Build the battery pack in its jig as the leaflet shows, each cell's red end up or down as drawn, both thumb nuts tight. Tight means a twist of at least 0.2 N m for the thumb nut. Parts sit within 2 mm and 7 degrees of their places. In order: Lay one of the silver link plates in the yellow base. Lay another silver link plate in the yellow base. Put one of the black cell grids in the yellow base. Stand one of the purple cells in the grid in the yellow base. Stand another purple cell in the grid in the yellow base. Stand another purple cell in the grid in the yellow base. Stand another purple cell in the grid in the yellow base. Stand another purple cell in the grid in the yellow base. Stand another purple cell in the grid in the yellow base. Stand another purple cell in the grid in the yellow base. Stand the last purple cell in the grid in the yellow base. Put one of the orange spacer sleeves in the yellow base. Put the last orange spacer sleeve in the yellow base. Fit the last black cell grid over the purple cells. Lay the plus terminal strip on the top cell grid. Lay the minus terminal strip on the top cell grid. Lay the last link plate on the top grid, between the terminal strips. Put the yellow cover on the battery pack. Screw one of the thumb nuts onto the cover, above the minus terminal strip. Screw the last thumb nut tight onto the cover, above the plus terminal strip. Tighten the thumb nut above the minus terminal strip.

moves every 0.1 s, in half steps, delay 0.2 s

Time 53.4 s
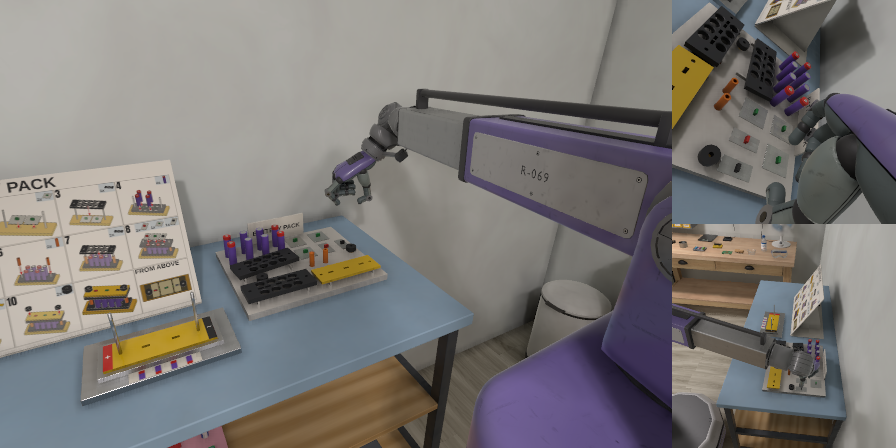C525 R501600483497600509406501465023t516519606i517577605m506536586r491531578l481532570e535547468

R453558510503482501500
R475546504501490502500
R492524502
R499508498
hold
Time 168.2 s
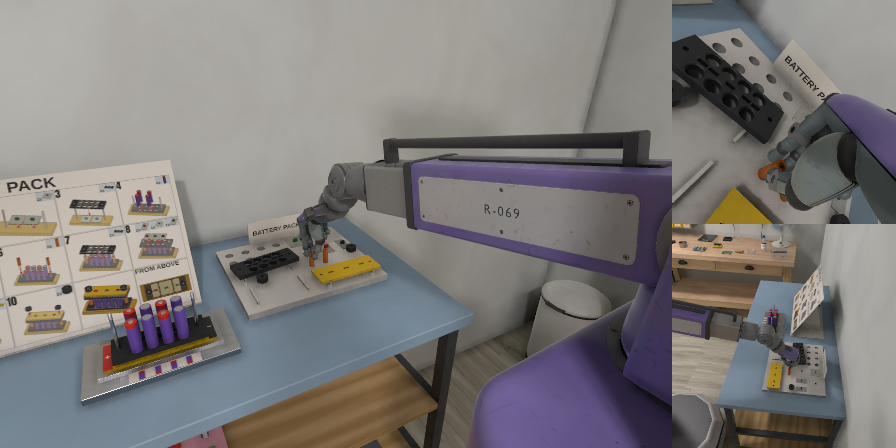C525 R487611452500600501438499578003t516539622i524556622m506556623r492530575l483531566e521555411

R460444456500498500500r500499496l501499496
R443454437r500499496l501500496
R430462426500496500500r500499496
R427470424r500499496
R427474424498498501500r500499496l500500498
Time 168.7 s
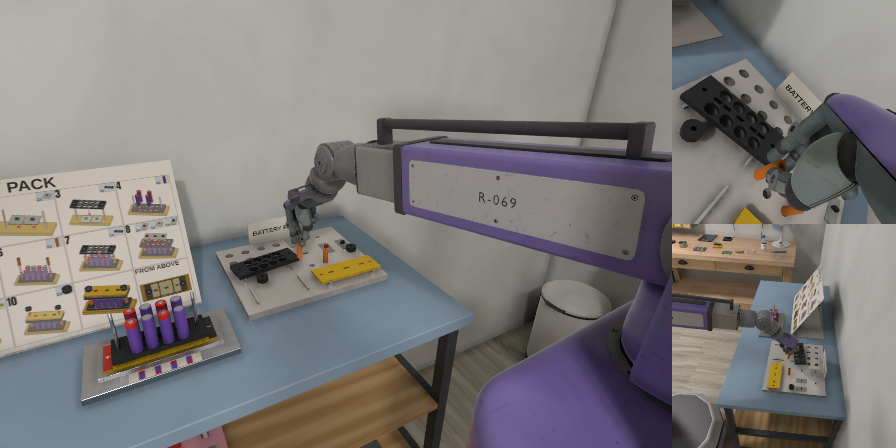C525 R478598442500600501437499578002t516539622i524556621m507556623r492529570l484530560e512545401

R428474423498498501500
R428474421498496501500
R428476421
R426474422498496501500r500501498l500501500
R427474424
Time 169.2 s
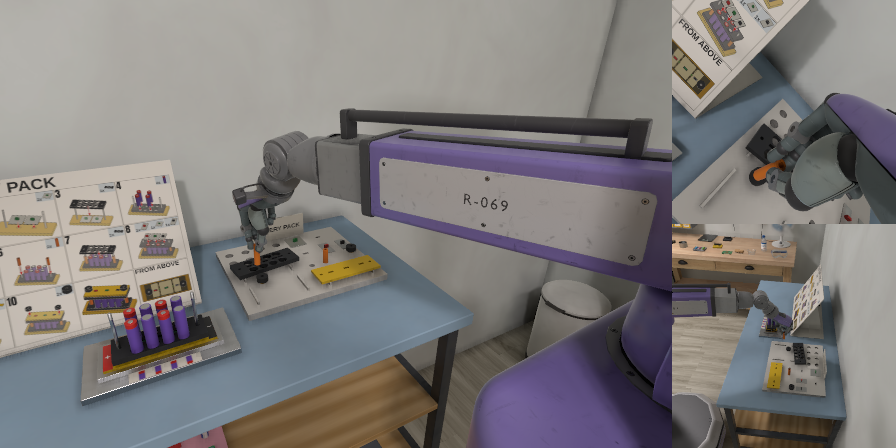C525 R456591419500600501435500576002t516539622i524556621m507556623r492528566l484530557e497539385

R427474424500496500500
R428476423r499501498
R428474423499496503500
R428476423
R428476423498496501500
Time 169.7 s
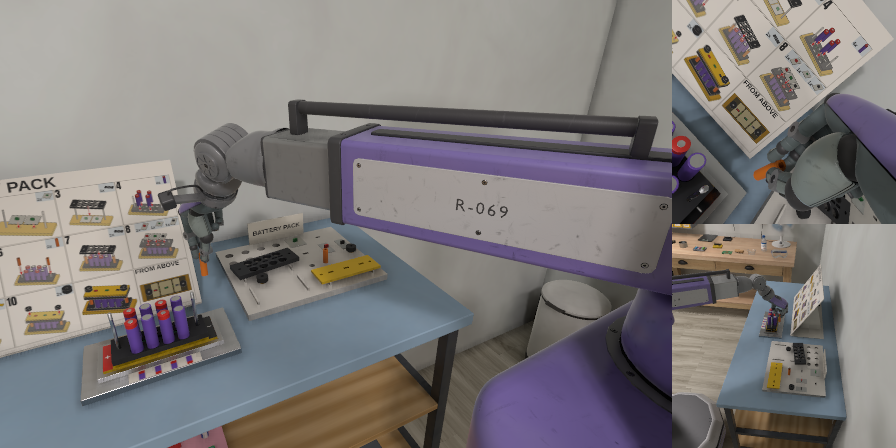C525 R439586401501600501433500574002t516539622i524556621m507556623r492529565l483531557e480534369

R427478424
R430484426
R439498433498498501500
R453512448
R472524470
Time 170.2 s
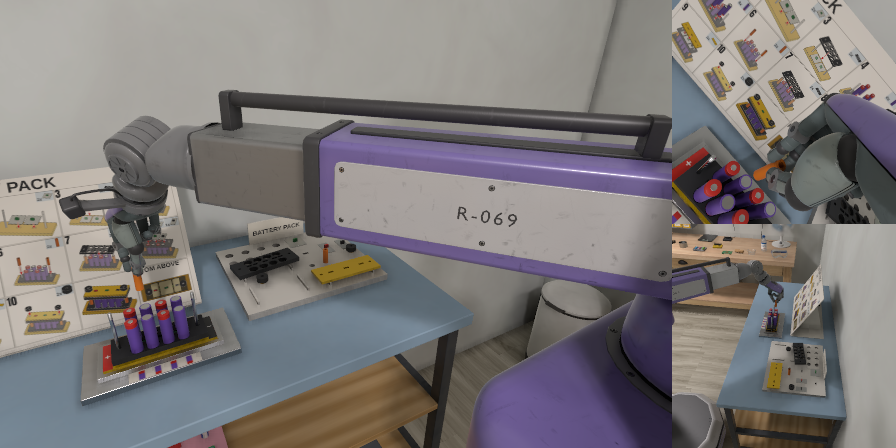C525 R420581382500600500432500573002t516539622i524556621m507556623r492529565l483531557e464531355

R489522488
R498510496501498502500
hold
hold
hold
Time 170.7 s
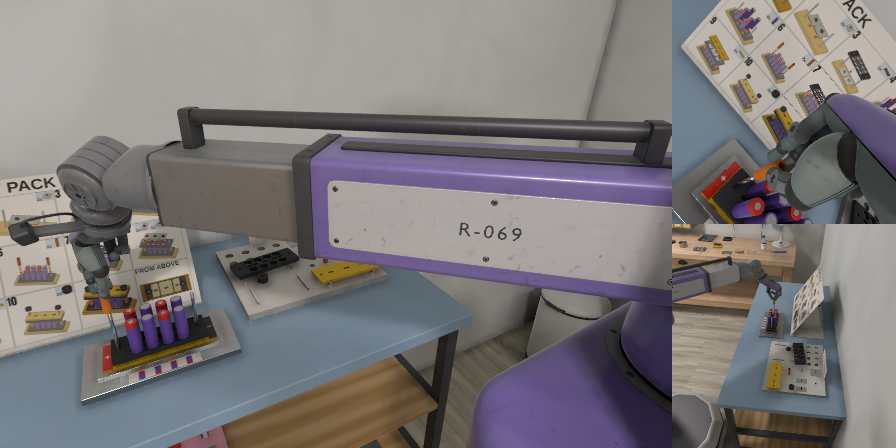C525 R414586376500600500431500572002t516539622i524556621m507556623r492529565l483531557e460535351

R503500501504500498500
R502502499508500498500
R503500496508500498500
hold
R503498501
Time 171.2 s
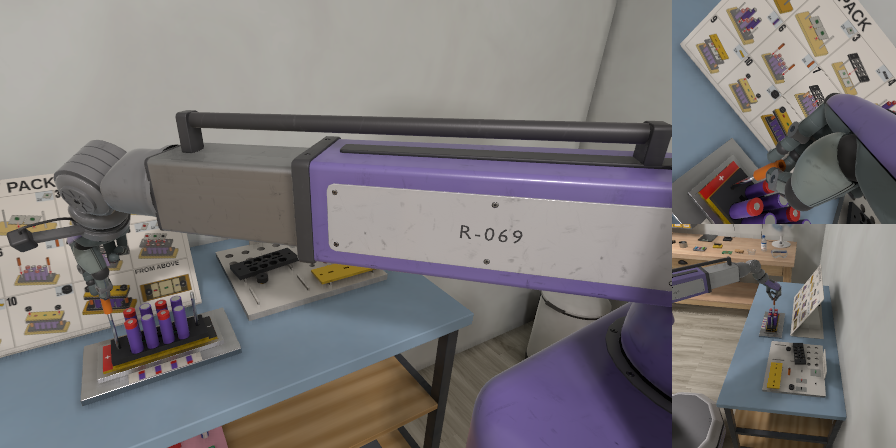C525 R414586376501600504431498572002t516539622i524556621m507556623r492529565l483531557e460536349

hold
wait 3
R502500499
R502502499
R503504501
R503504501
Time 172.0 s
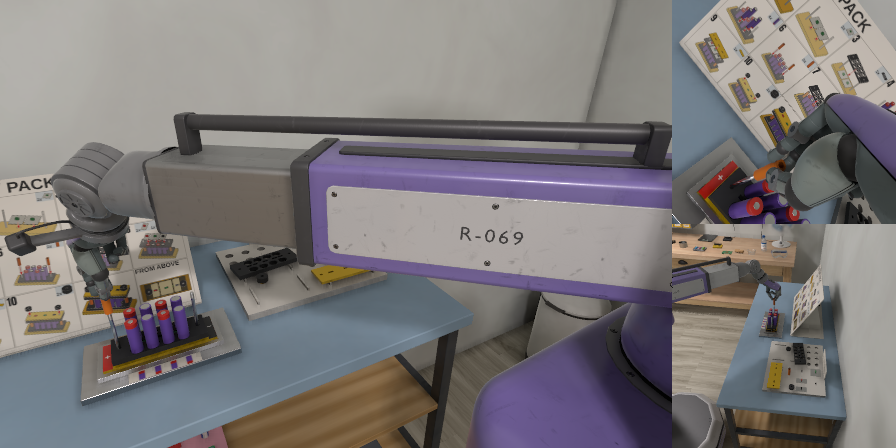C525 R414586376501600505431498572002t516539622i524556621m507556623r492529565l483531557e460536349

R503504501
hold
hold
hold
R503512501
R503526501t499511496m499493497r500500498
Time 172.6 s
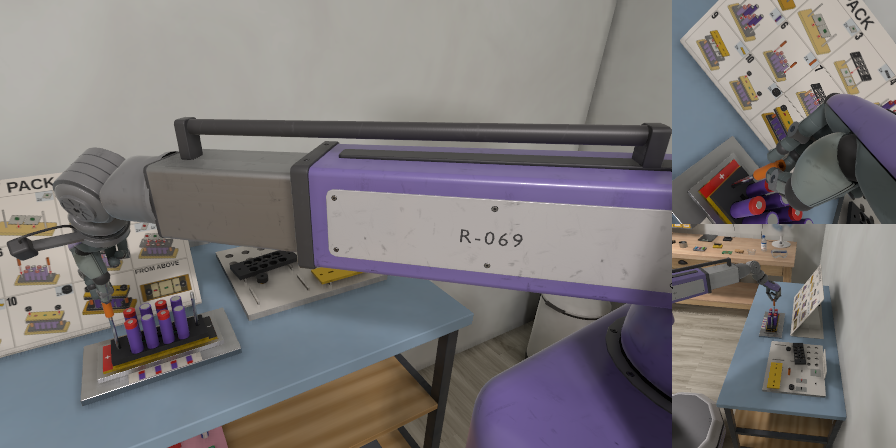C525 R414588376501600505431498572002t516539622i524556621m507556623r492529565l483531557e460537349

R501538502
R500542500
R502544499499500498500
R502542499
R503538501
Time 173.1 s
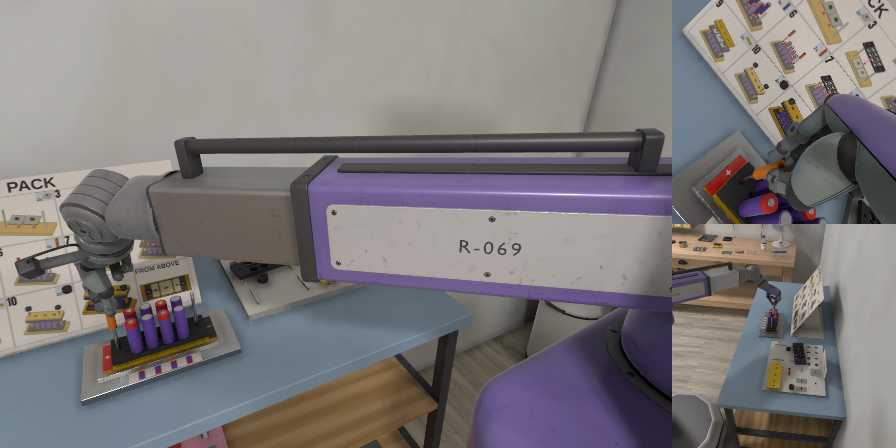C525 R414596376502600505431498572002t515538622i524555621m506555623r492529564l483531556e459545350

R503530501
R503518501
hold
hold
Rt501509497i499496499m500495498r500500499
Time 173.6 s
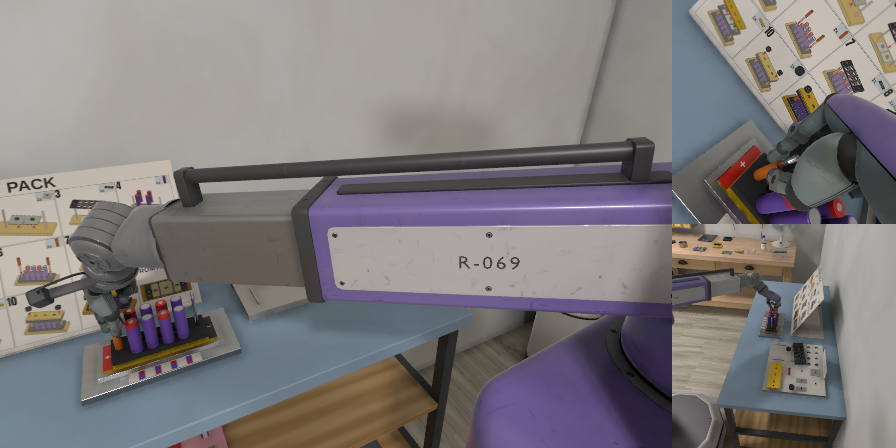C525 R414604376502600504431498572002t515538622i524555621m506555623r492529564l483531556e459551350

Rt500503499i500499500m500498499
R503498501498498501500t500499500i500501500m500501500r499500500l500500499
R503496501r499500500l500500499
R502480499t500499500i500501500m500501500r500500499l500500501
R502460499t500499500i500501500m500501500r501500500l500500501
R504438500t500497500i500503501m500503500
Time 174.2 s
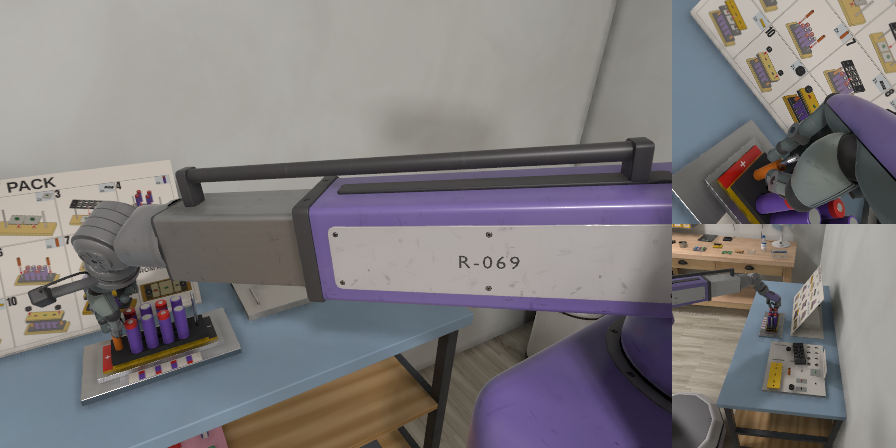C525 R414604376502600504430499571005t515537622i524557622m506557623r491529564l483531556e459549350

R506426503t500495500i500506501m500507500r500500503l500500502
R521434518500502500500t500496500i499506501m500505500l500500508
R538454536500504500500i499503501r499501509l500500510
R559476559500506500500l500500506
R574490574500508500500l500500505
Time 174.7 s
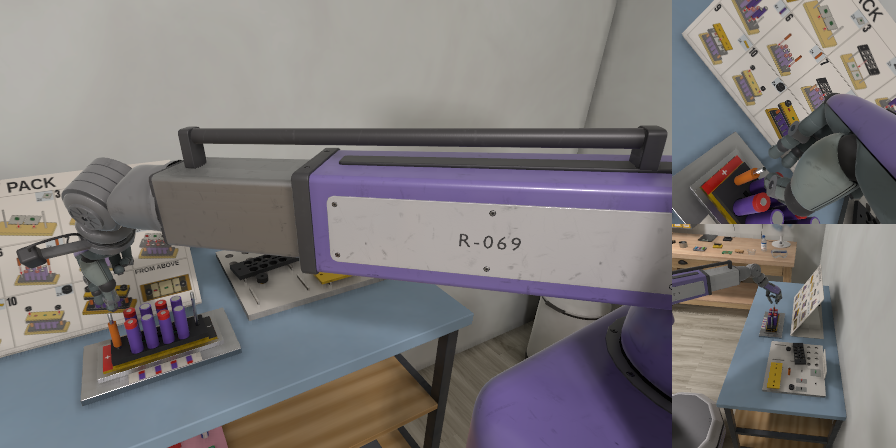C525 R417589378502600504431499572016t515532622i524563623m506563623r492529568l482531561e463537353

R584504579498508501500r500501503l500500504
R585510581498508501500r500501503
R585514581500508500500l500501502
R586514583500508500500r500501502l501501502
R585512581500508500500
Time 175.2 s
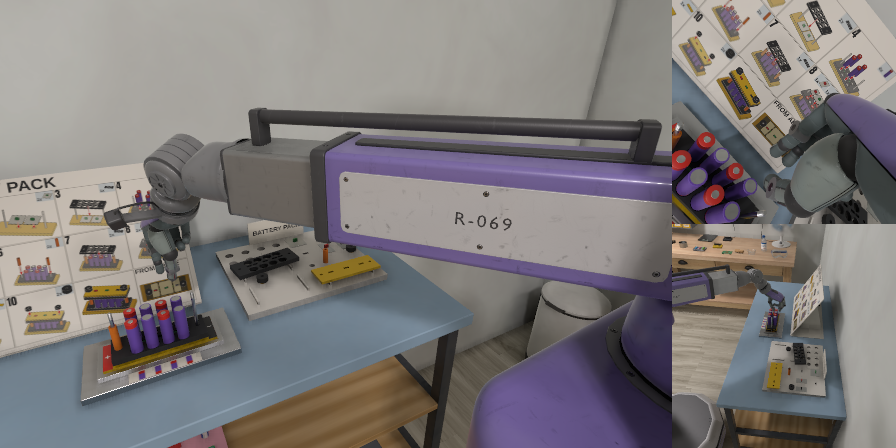C525 R436589397501600502435499576017t515532622i523563623m506563623r492530576l482531568e481538368

R582512580500508500500l500501502
R585514581500508500500
R584514579500510500500
R584512579500510500500
R582512580500508500500
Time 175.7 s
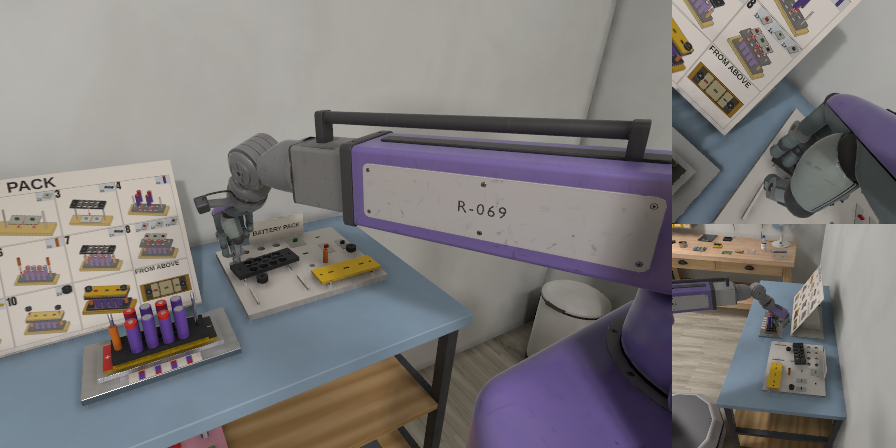C525 R457593419501600501441499581017t515532622i523563623m506563623r492531578l482532570e498541384

R585512581500508500500
R585512581500508500500
R585514581500508500500
R582518580500508500500
R577526574500508500500
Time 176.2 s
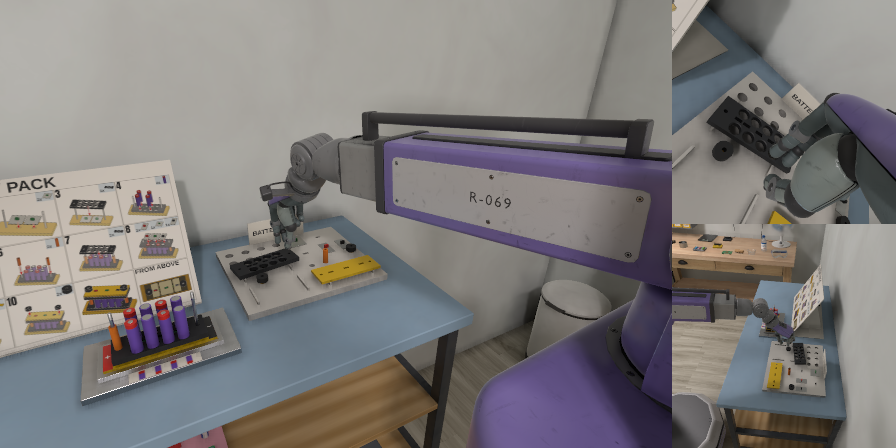C525 R479596440500600500447500585017t515532622i523563623m506563623r492531578l482532570e515544400

R568536563500508500500
R548540542
R526534522
R508520507502502499500
hold
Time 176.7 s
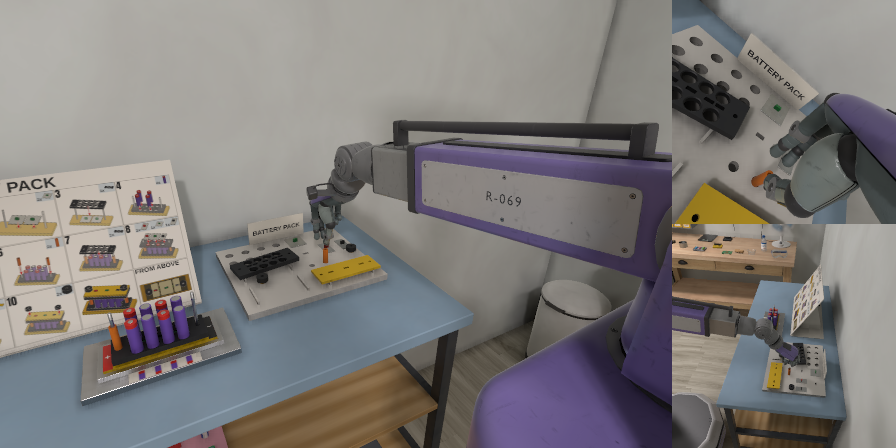C525 R495606455500600499452500588017t515532622i523563623m506563623r492531578l482532570e525551412

hold
R502498499
R502500499
R502506499
R502512499500498500500
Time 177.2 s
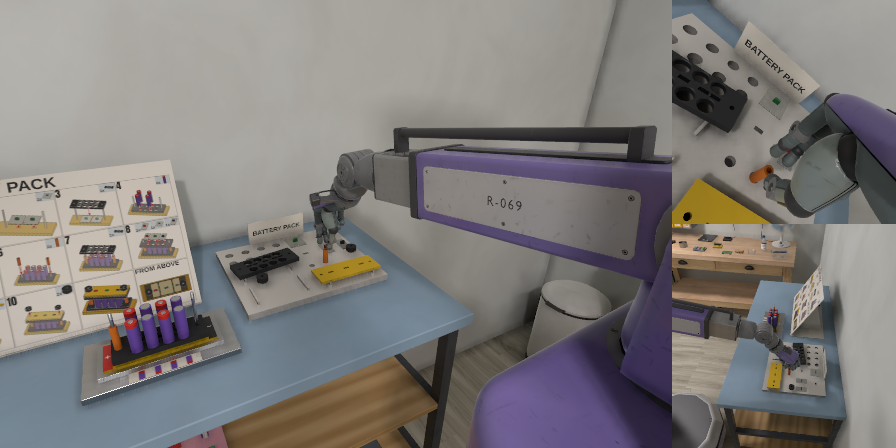C525 R495607456500600500453500588017t515532622i523563623m506563623r492531578l482532570e525552412

R503518501
R503520501
R500518500
R500512500
hold
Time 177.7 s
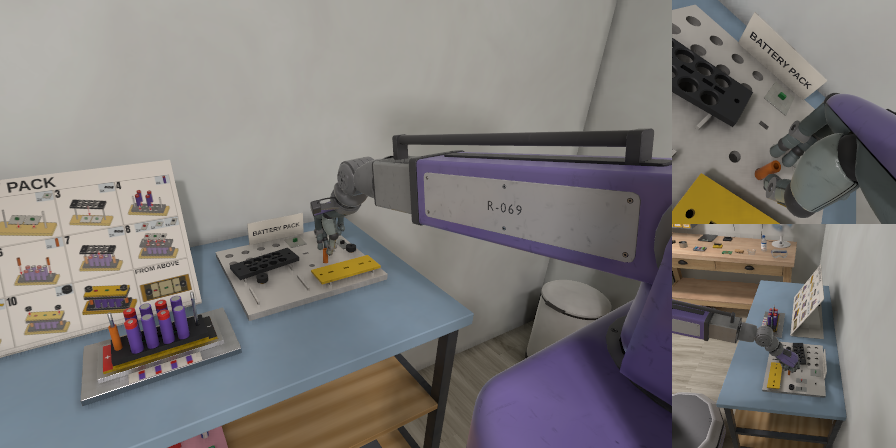C525 R495611456500600500452500588017t515532622i523563623m506563623r492531578l482532570e525556412

hold
hold
Rt500504500i500496499m500495500
Rt500506500i500494499m500494500
Ri500496499m500494499
Rt500505500i500499500m500494500
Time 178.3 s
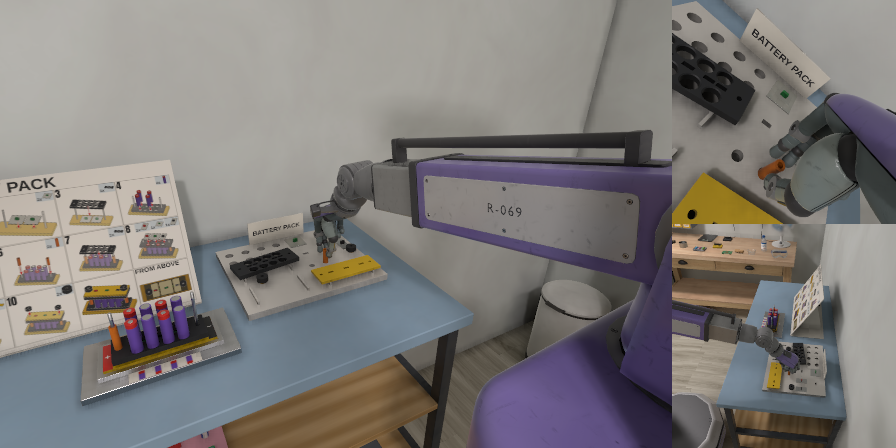C525 R495612456500600500452500588010t515535622i523560622m506560623r492531578l482532570e525557412

Rt500500499i500503501m500494500
hold
Rt500504498i500498499m500499498
Rt501509498i499494499m500498498r500499497l501500498
Rt501510498m500499498r500499496l502499496
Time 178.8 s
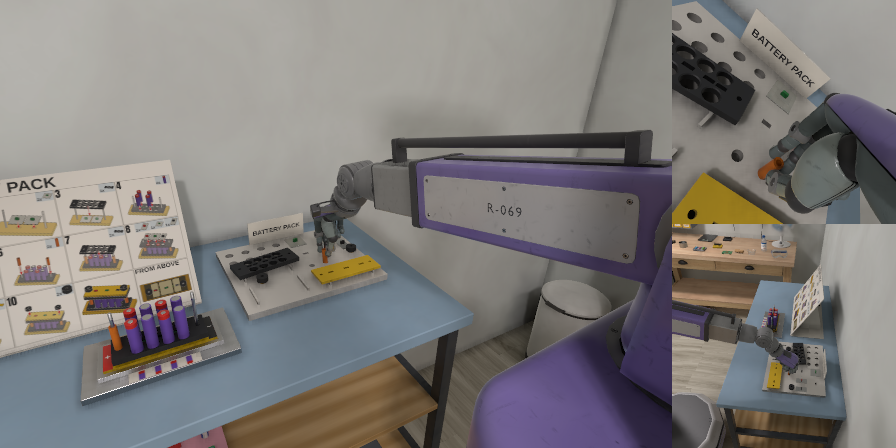C525 R495612456500600500452500588005t515537621i524561623m506552623r492531578l482532570e525557412

Rt501505499i500496499m500500499r500499496
R502490499t501503499r500499496l501499496
R501472497i499495499m500501500r500499496l501500497
R493454488500502500500i499496499r500499496l501500497
R478440471
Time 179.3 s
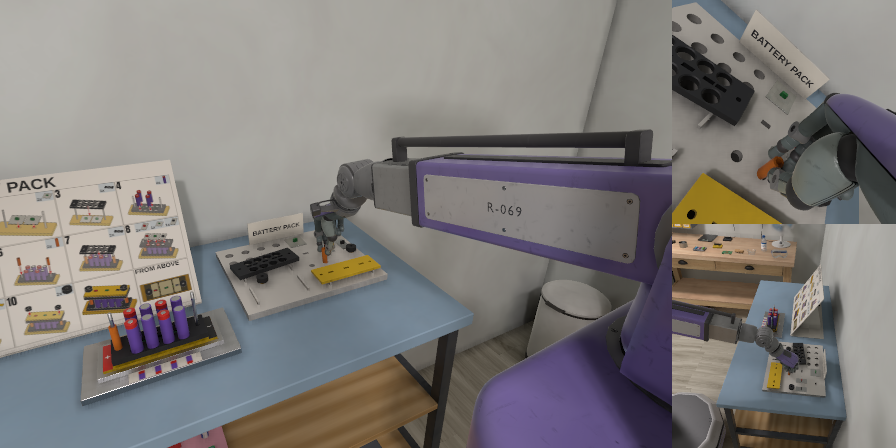C525 R495610456500600500452500588002t514539622i524559622m506553621r492530573l483531565e525555412

R462442450500504500500t502505498r500500497
R445448432500506500500r500500497l500500499
R436458421500506500500t502506498i499496499m500499500r500500497
R433466418500506500500t503507497i499495499m500498500r500500496l501500498
R432468416500506500500t503509497i499494499r500499496l501500497
